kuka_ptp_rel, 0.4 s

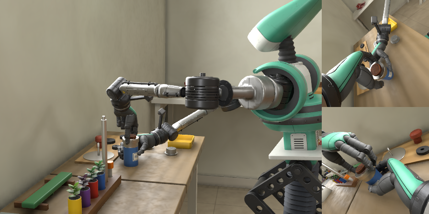R joints 77 -3 -100 57 -128 -7 -74, 538 297 908, -24 94 -25, 97 25 0, 47, tips 15 15 124, 21 76 126, 4 77 125, -12 77 122, -27 73 109. L joints 110 65 -106 82 128 -67 -64, 536 303 964, 0 0 -100, -30 95 0, 67, tips 15 -6 124, 24 -87 125, 6 -88 126, -10 -41 66, -21 -39 59. Torso joints 238. Base. Camera -210 1548 1364, 44 -88 -19, -89 -45 0

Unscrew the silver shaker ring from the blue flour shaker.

R: PTP_REL {A1 -0.41, A2 0.11, A3 0.69, A4 0.10, A5 -2.15, A6 0.32, A7 1.40}
R: GRIP(32.4)
L: PTP_REL {A1 -4.29, A2 -18.74, A3 1.66, A4 -25.44, A5 2.91, A6 -30.73, A7 -43.05}
L: GRIP(67.1)
